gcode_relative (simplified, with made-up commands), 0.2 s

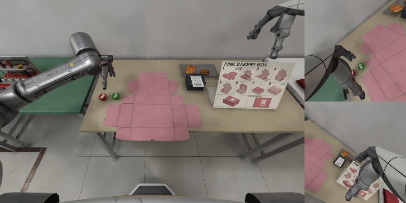R 548 -365 502, 0 0 -100, 100 0 0, 104, tips 9 -10 133, 26 112 135, 7 113 135, -11 44 71. L 635 222 261, -19 -1 -98, -98 2 19, 104, tips 9 10 133, 26 -112 135, 6 -113 135, -11 -44 72. Base. Head 0 52. Camera 131 -1 729, 61 0 -79, 0 -100 0

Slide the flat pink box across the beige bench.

T1 G91 G1 X0.0 Y0.3 Z0.1
T2 G91 G1 X-11.1 Y14.8 Z-35.9 A0.3 B1.7 C-0.1 S103.7
